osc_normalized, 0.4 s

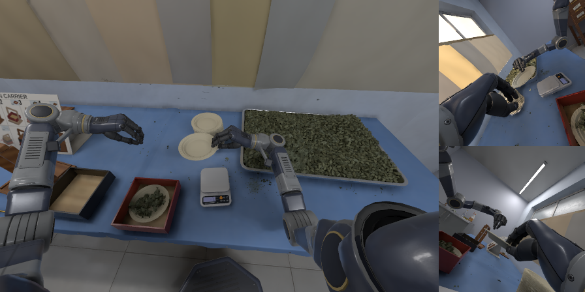R 521 -88 940, 19 88 -45, 9 44 90, 0, tips 15 42 124, 23 55 125, 6 53 125, -10 43 56, -22 41 51. L 556 189 988, 4 -50 -87, 0 87 -50, 4, tips 15 -37 125, 23 -56 126, 6 -56 125, -10 -40 66, -22 -39 60. Base. Head -12 47. Camera 111 -17 1382, 67 -14 -73, -21 -98 0

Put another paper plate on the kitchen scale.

[-0.359, -0.191, -0.275, -0.032, 0.006, -0.311, 1.00, 0.000, 0.000, 0.000, 0.000, 0.000, 0.000, 0.000, 0.000, 0.000, 0.000, 0.000, 0.000, 0.000, 0.000, 0.000, -0.162, -0.121, -0.141, -0.004, -0.045, 0.027, 0.92, 0.000, 0.000, 0.000, 0.000, 0.000, 0.000, 0.000, 0.000, 0.000, 0.000, 0.000, 0.000, 0.000, 0.000, 0.000, 0.000, 0.000, 0.000, 0.000, 0.000]
